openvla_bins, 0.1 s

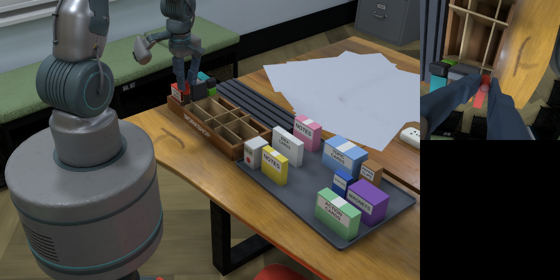R -83 -167 1405, 2 81 58, -83 34 -44, 18. Base. Camera 1556, -3 -81 -58

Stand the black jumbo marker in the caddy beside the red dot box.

128 128 128 128 128 128 69 128 128 128
